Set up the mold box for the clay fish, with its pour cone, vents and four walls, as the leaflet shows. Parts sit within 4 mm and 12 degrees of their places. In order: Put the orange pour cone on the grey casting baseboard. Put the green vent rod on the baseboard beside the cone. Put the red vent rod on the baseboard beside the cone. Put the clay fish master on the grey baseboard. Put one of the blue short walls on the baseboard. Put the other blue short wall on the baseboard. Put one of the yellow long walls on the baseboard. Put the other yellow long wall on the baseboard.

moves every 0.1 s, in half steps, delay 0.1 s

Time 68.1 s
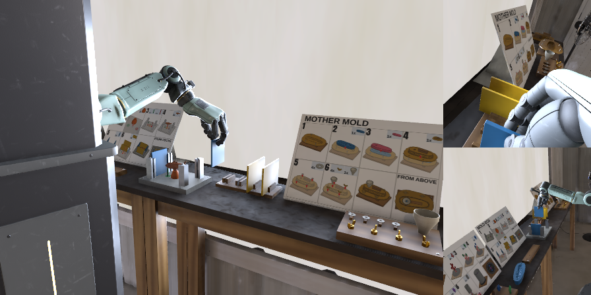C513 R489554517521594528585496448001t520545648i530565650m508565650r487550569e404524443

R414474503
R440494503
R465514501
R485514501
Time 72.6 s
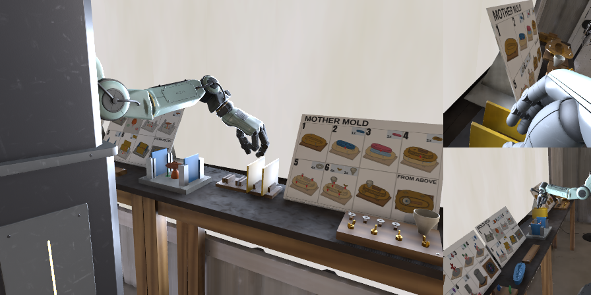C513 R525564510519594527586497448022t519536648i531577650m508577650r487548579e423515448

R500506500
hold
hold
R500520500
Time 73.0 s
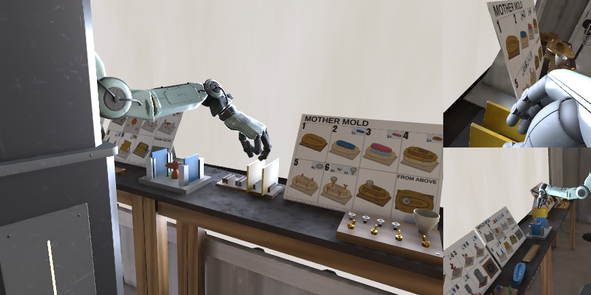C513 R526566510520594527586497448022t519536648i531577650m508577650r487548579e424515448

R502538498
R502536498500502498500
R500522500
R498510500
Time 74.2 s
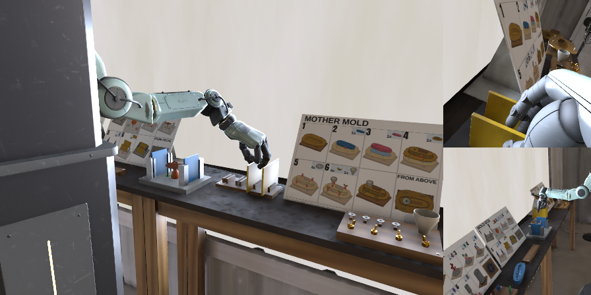C513 R527574510521594527585496448015t520539648i531573650m508573650r487548579e424514448

Rt500503500i500495500m500495500
Rt500503500i500494500m500495500
Rt500504500i500494500m500495500
Rt500504500i500495500m500495500
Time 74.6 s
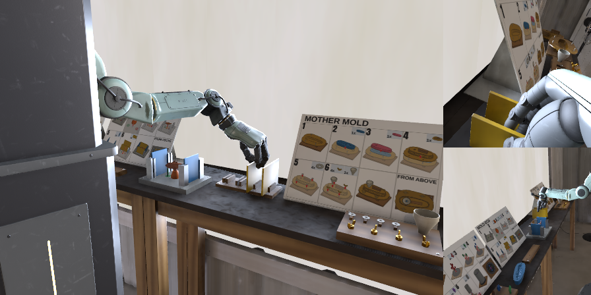C513 R527574510521594527585496448005t520542648i531567650m508567650r487548579e424514448

Rt500503499i500498499m500499499
R500498500t501509497i499497498m499497498r500501497
R500486500t501515494i498494496m499495496r500500496
R500468500m499494496
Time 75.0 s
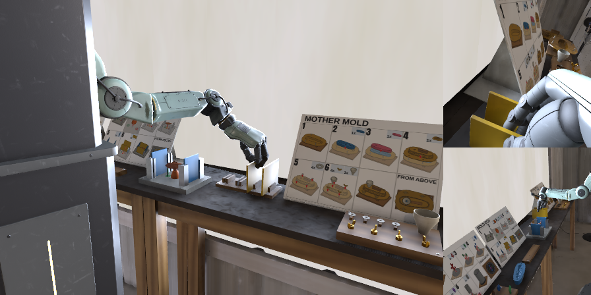C513 R526574510521594527585496448003t520543649i531565650m508565650r487548579e424514448

R496456499500498500500t501514495i498492497m500493496r500500497
R489454502500492500500t502514496r500500497
R471462511500480502500r500500497
R455470520500468502500m499493497r500501497
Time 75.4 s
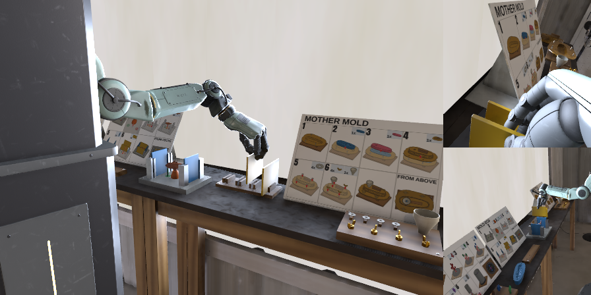C513 R525565510520594528587496451001t519544648i531564650m509565649r487548574e423516447

R436472526500454500500r500501497
R420468533500444498500
R411466536502440500500r500501497
R411466538502438502500
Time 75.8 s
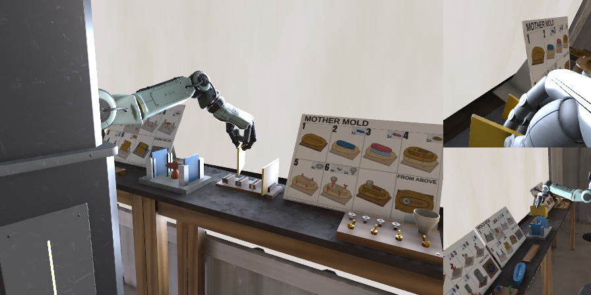C513 R512558516510594532598496481001t520545648i531565650m508565649r487549570e414522440

R413468540502436500500
R413468540502436500500r500502499
R413466540502436502500
R413466540502436502500
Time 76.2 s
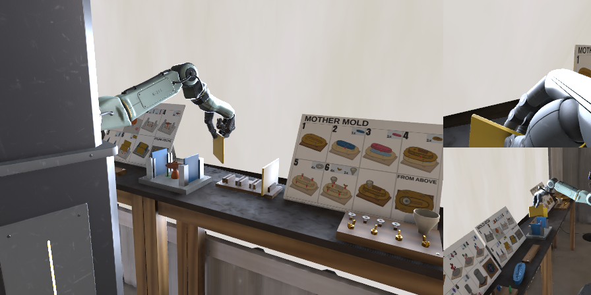C513 R491551525495594534596495529001t520545648i531565650m508565650r487551568e408525435

R413466540502436502500
R415468540500438502500
R423476538500444502500
R435490532502452502500
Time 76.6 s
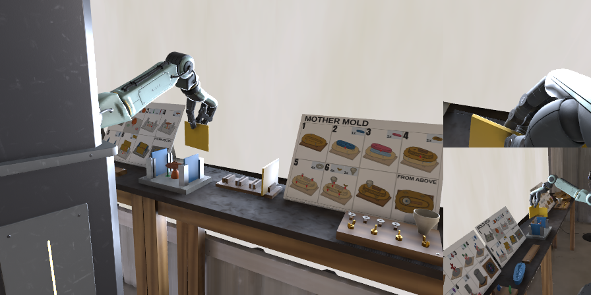C513 R471544534480594527572495570001t520545648i531565650m508565650r487552568e409525436

R457512520501470504500
R480530508501486504500
R493524503500494502500
R498508500
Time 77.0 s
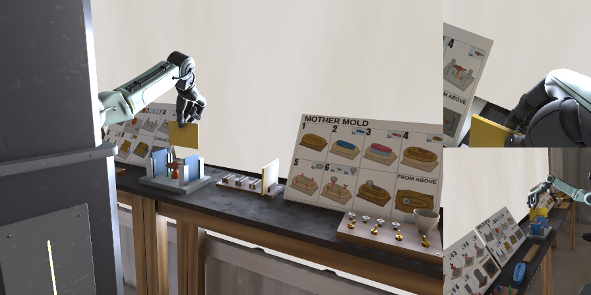C513 R461546538473594521552496585001t520545648i531565650m508565650r487552568e409524438

hold
hold
R497510504502502500500
R497522506502504500500
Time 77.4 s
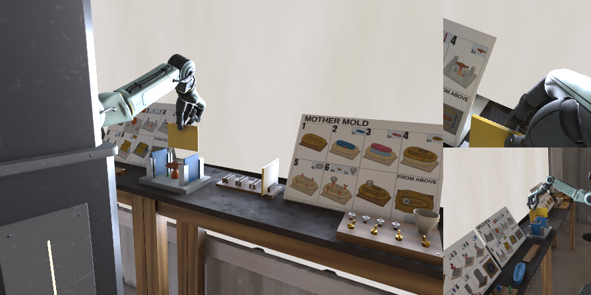C513 R461547538472594521552496586001t520545648i531565650m508565650r487552568e409524438

R497528504
R500528500
R500524500
R500524500
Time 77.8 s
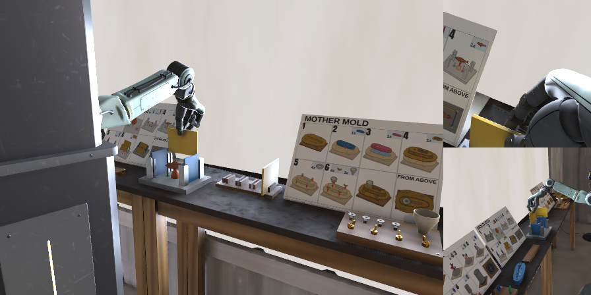C513 R460553539473594522553496585001t520545648i531565650m508565650r487552568e408525437

R500536500
R498548500
R498560500
R500564500
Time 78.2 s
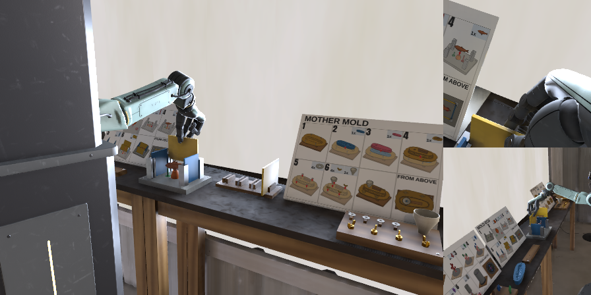C513 R460561539472594522553496585001t520545648i531565650m508565649r487552568e407525436

R500550498
R500530498
R500514500
hold
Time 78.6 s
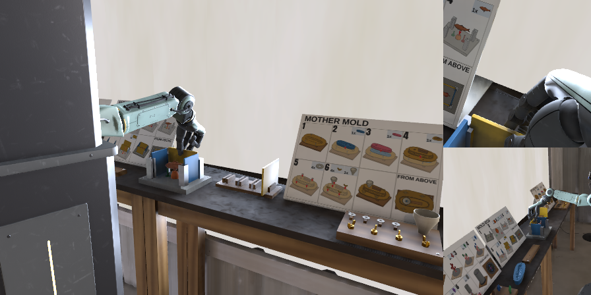C513 R460572539472594522553496585001t520545648i531565650m508565649r487552568e406526435

hold
Rt501511497i499494498m499495498
Rt500504499i500498499m500498499
Rt500499500i500501500m500501500
R500500500500498500500
Rt500499500i500501500m500501500
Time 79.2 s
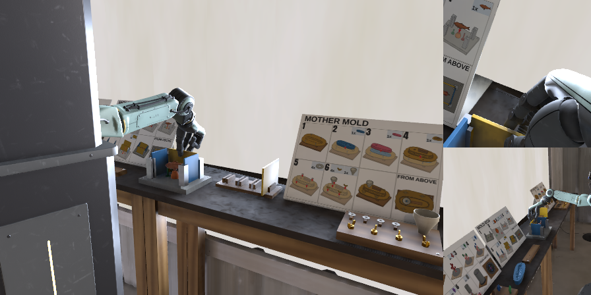C513 R460572539473594522553496585004t519543648i531566650m508566650r487552568e406526435

Ri500501500m500501500
Rt500497500i500503500m500503500
R500498500t500493500i500508500m500508500r500498503
R498488498t500492500i500509500m500509500r500499506
R498474498500502500500t500495500r500499506
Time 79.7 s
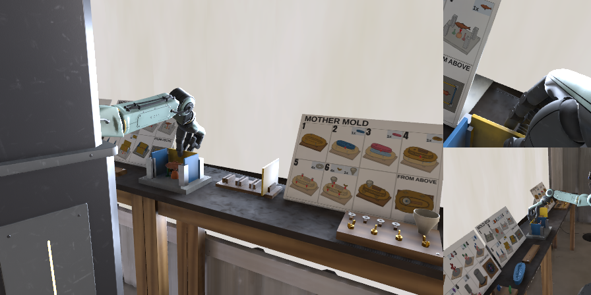C513 R460572539472594522552496585011t519540648i531570650m508570650r487551568e406526435

R503460496500504500500t500499500r500499507
R509456494500506500500r500499505
R530468483500518500500r500498505
R554486474500532500500
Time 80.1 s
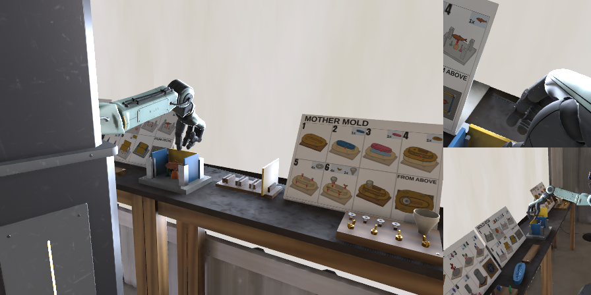C513 R461564538473594523555495583022t519535648i531576650m508576650r487549577e406526435

R577496462500546500500
R595498453498556500500
R601498451498560500500
R606498449500562498500
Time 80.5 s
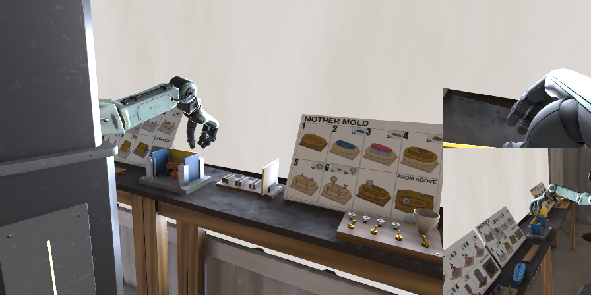C513 R477562531482594530579496561022t519536648i531576650m508576650r487548580e406526432

R604500449498562498500
R603500451498562500500
R605500453498562500500
R605500451498562498500
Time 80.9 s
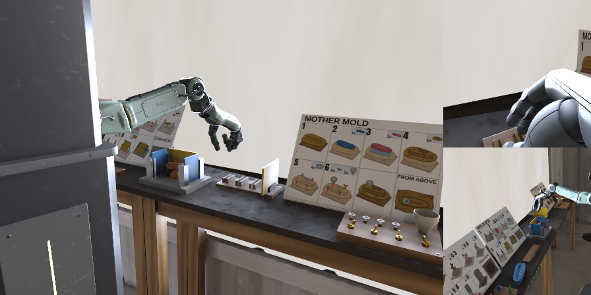C513 R501562520497594535598497519022t519536648i531576650m508576650r487548580e410525434

R605498451498564498500
R603498453498562498500
R592500459498554498500
R576502466498546500500
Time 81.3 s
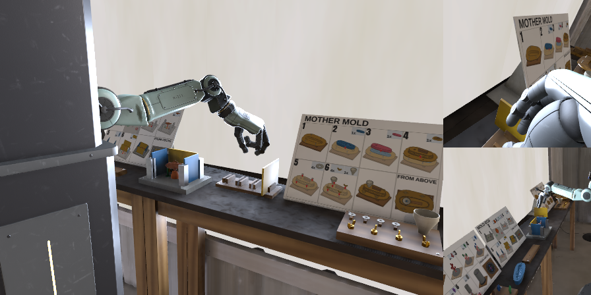C513 R525562509513594533596497472022t519536648i531576650m508576650r487548580e421519441

R549514477498532500500
R527524489498518498500
R509518494498508498500
hold
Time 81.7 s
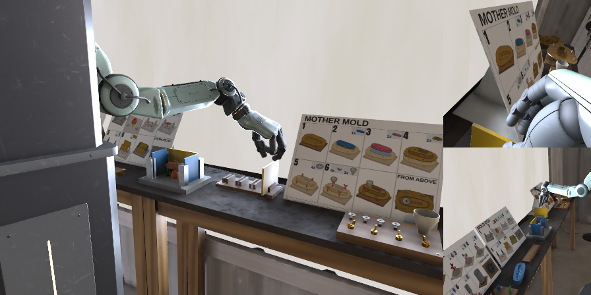C513 R537565503520594528586497449022t519536648i531576650m508576650r487548580e429512446

hold
hold
R502514502
R502528502500500502500
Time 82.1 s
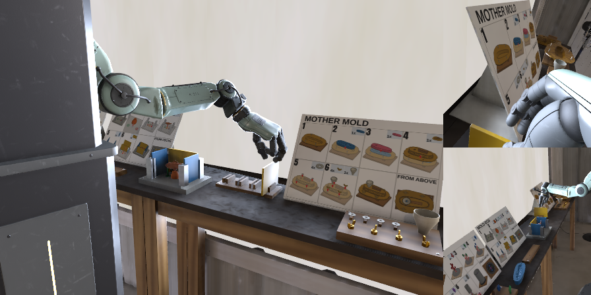C513 R538566503521594528585496448022t519536648i531576650m508576650r487548580e430512446

R502530500
R502524500
R500518500
R498514500
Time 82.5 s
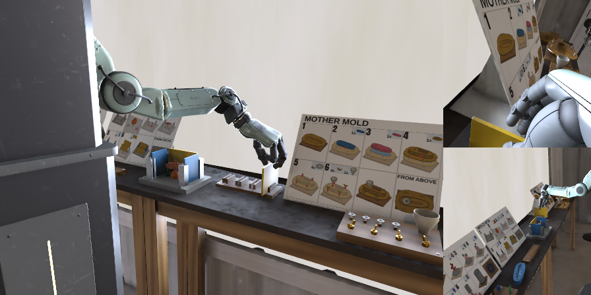C513 R538572503520594527585497448022t519536648i531576650m508576650r487548580e431511447

hold
hold
hold
R500500498t500503500i500496500m500496500
Rt500504500i500494500m500495500
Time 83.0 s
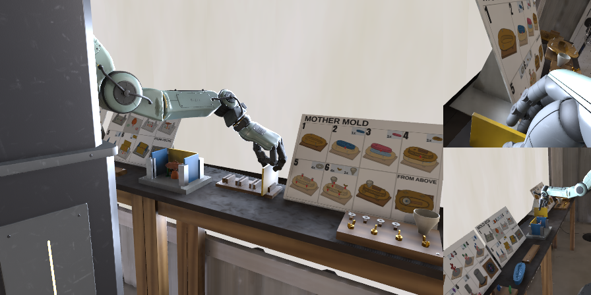C513 R538574503520594527585497448022t519536648i531576650m508576650r487548580e431511447

Rt500504500m500495500
Rt500504500i500494500m500495500
Rt500504500i500494500m500495500
Rt500504500i500494500m500495500
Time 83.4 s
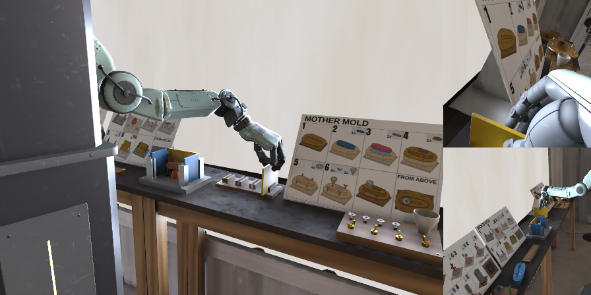C513 R538574503520594527585497448011t520540648i531570650m508571650r487548580e431511447

Rt500504500i500494500m500495500
Rt500499500i500498500m500495500
Rt500505498i499497498m500498498r500500499
R498498500t501511496i498495497m500497497r500500497
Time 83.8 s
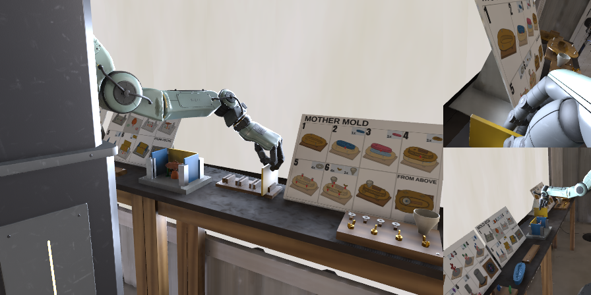C513 R538573503521594527585497448004t520542649i531565651m508565650r487548580e431511447

R498484500t502517495i498493497m499496497r500500496
R500468500t502515495r500500496
R498454500m499494498r500500496
R494446501500496500500m500494497r500500497
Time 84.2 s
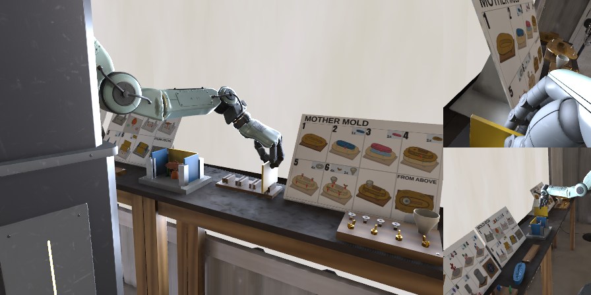C513 R538570503520594527585497448001t519545648i531565650m508565649r487548576e430512447

R477442504500486500500t502513496r500500497
R456442506500478500500r500501497
R433454509500468500500
R414468514500456500500r500501497
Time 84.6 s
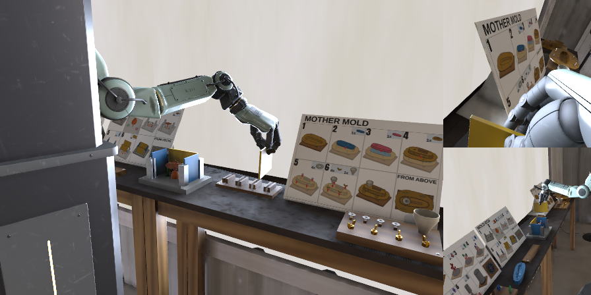C513 R533558504518594529590496456001t519545648i531564650m508565649r487548571e426516443

R401476515500448502500
R395476516500444502500
R393474518502444502500r500502499
R390474519502442502500
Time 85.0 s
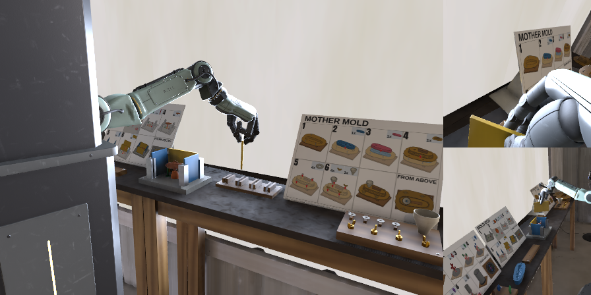C513 R511551507507594533600496492001t519545648i531564650m508565649r487549569e413524434

R390474519502442502500
R390476519502442502500
R390476519500442502500
R390474519500442502500
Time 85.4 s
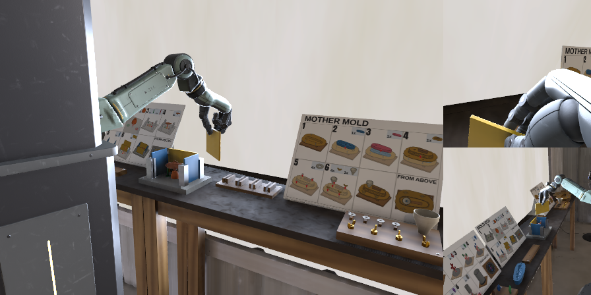C513 R486546511492594533594496534001t519545648i531564650m508565649r487551568e404528427

R392474522502442502500
R394476520501444504500
R403490518499448504500
R415510516500454502500
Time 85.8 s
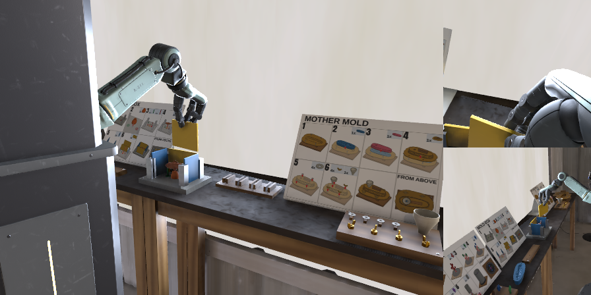C513 R462540516479594526571496570001t519545648i531564650m508565649r487551568e400529425

R443530511502468502500
R470540506501484504500
R489532502
hold
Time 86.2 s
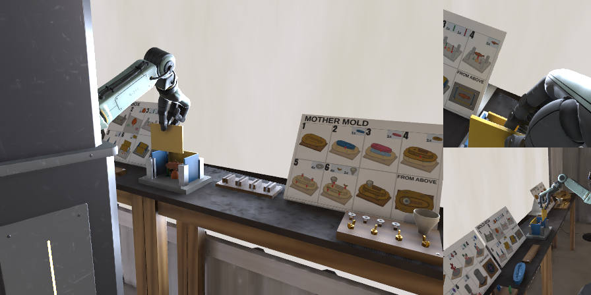C513 R448545518473594520552497585001t519545648i531564650m508565649r487551568e397530423

hold
R500500500
hold
R500504500502504498500
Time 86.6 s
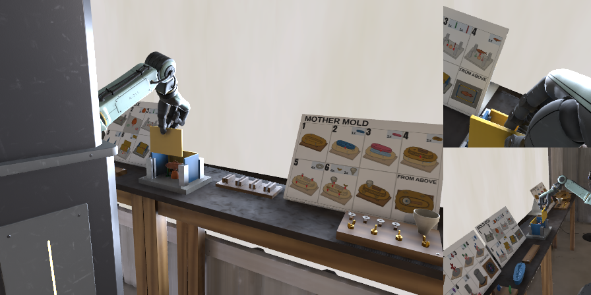C513 R448547518472594520552497585001t519545648i531564650m508565649r487551568e396530423

R498510500504508499500
R498518500504506499500
R498524500
R500526500500502500500
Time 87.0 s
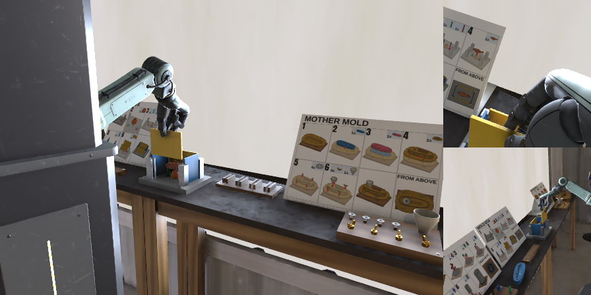C513 R448550518474593524555494583001t519545648i531564650m508565649r487551568e394531421

R500524500
R500522500
R500522500
R500532500
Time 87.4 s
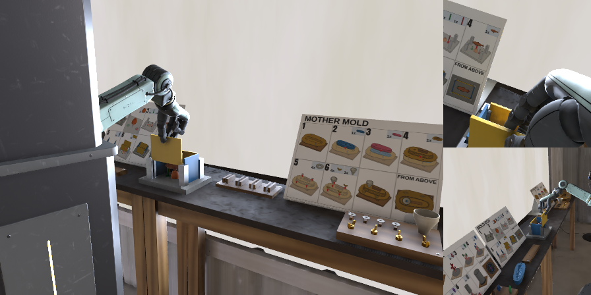C513 R448555518473593524556495583001t519545648i531564650m508565649r487551568e392531419

R500548498
R500556500
R500560500
R500550498
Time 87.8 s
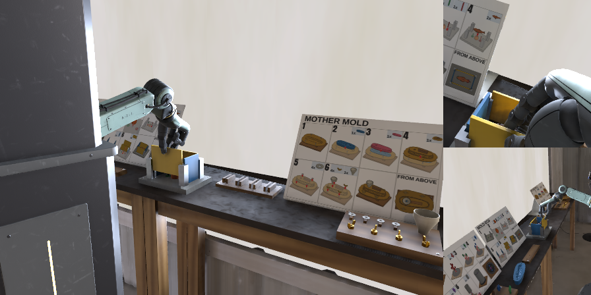C513 R448566518473593524556495583001t519545648i531564650m508565649r487551568e391531418

R500532498
R500514500
R498504500
hold
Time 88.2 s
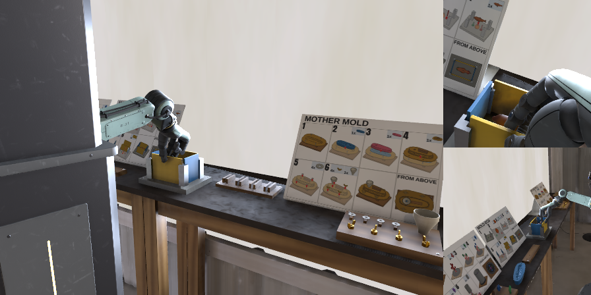C513 R448572518473593524556495583001t519545648i531564650m508565649r487551568e390532417

hold
Rt502512496
R500502500500498500500t501505499i499497499m500498499
Rt500499500i500501500m500501500
hold
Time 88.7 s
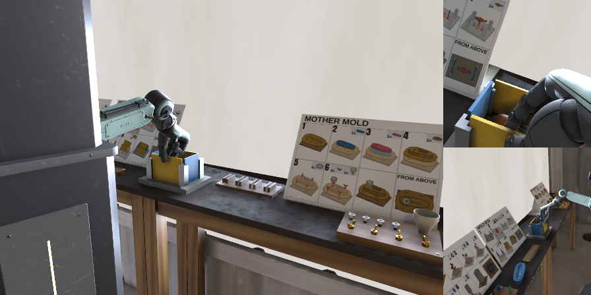C513 R448572518473593524555494583002t520544648i531565650m509566649r487551568e390532417

Rt500499500i500501500m500501500
Ri500501500m500501500
R500500500t500498500i500502500m500502500
R500498500t500494500i500506500m500506500r500499502
R500488500t500490500i500511500m500510500r500498506
R498474498500502500500t500489500i500513500m500512500r500497508
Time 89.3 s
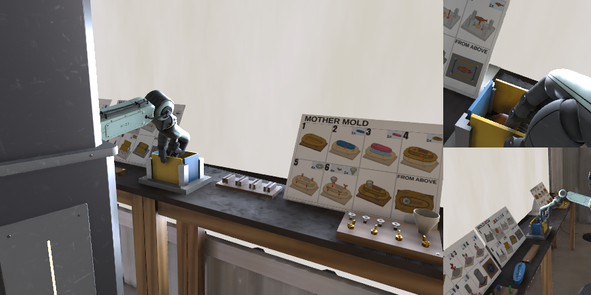C513 R448572518473593524555495583009t519541648i531568650m508569649r487551568e390532417

R498460498t500488500i500512500m500512500r500498507
R497450495i500509499m500509500r500499505
R491438484t500496500i500505499r500500503
R480434468i500502500r500500502
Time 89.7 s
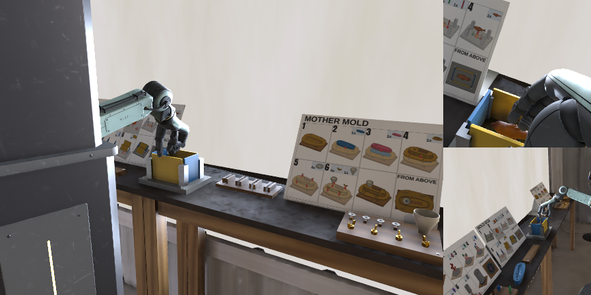C513 R448564517474593524556494583037t519527648i531583650m509584649r487548577e390532417

R468444447
R457458430r500500501
R452466421
R452472421
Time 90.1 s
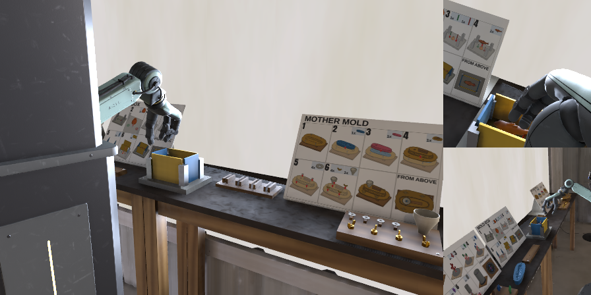C513 R441552507474594524556494583040t519526648i531586650m509586649r487548579e384532411

R461478437
R474486458
R487494481
hold
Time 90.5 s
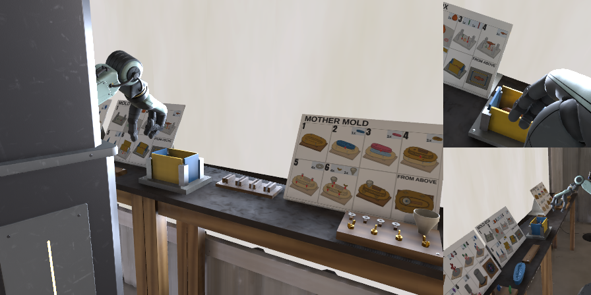C513 R433546493474593525556494583040t519526648i531585650m509586649r487548580e374532402

hold
R500500500
hold
hold
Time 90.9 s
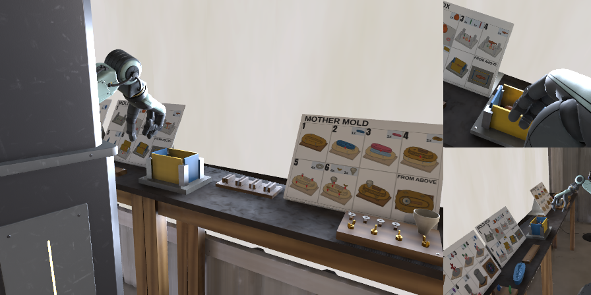C513 R432546492474593524556495583040t519526648i531585650m509586649r487548580e373532402

hold
hold
hold
hold
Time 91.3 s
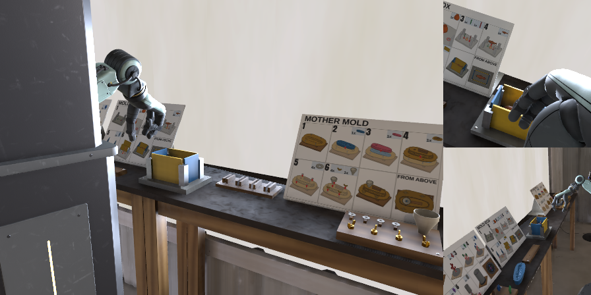C513 R432546492474593524556495583040t519526648i531585650m509586649r487548580e373532402

hold
hold
hold
hold
